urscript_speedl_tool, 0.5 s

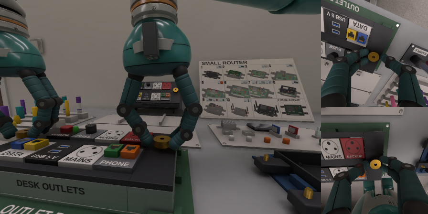R 0 71 182, 5 100 -2, 99 -5 -11, 23, tips 0 -21 146, 12 20 146, -12 20 146. L -233 70 216, 5 100 1, -99 5 -15, 26, tips 0 22 145, 12 -21 146, -12 -21 147. Base. Camera 133, 0 16 99, 100 0 0

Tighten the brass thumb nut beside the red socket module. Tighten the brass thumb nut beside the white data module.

speedl(in_tool([0.000, 0.000, 0.001, 0.00, 0.00, -0.03]), a=5) # right
rq_move(254) # right
set_thumb([0.000, 0.021, -0.012]) # right
set_index([0.000, -0.016, -0.009]) # right
set_middle([0.000, -0.017, -0.008]) # right
speedl(in_tool([-0.001, 0.000, 0.004, 0.01, 0.00, -0.03]), a=5) # left
rq_move(251) # left
set_thumb([0.000, -0.031, -0.011]) # left
set_index([0.000, 0.023, -0.006]) # left
set_middle([0.000, 0.024, -0.007]) # left
set_base([0.000, 0.000, 0.000])
